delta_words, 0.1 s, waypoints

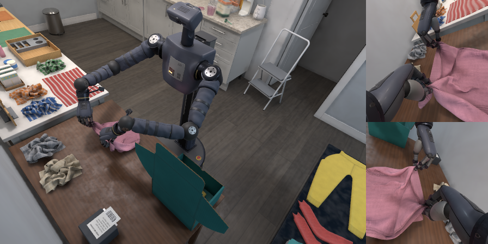R -420 942 865, 7 100 -3, 21 -4 -98, 0, tips 14 40 125, 21 53 126, 4 53 126, -12 47 121, -28 49 110. L -291 942 745, -3 100 6, 99 4 -12, 0, tips 14 -38 124, 22 -53 126, 1 -51 125, -13 -47 122, -27 -49 109. Base. Camera 1057, 8 71 70, 99 -11 0

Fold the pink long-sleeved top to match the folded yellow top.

R left 6 down 10 near 7 cw 1t506544474i497474487m501487493r500500500l500500500 L left 6 down 10 near 7 ccw 1t507459476i496526486m503511493l500500500 B500500500
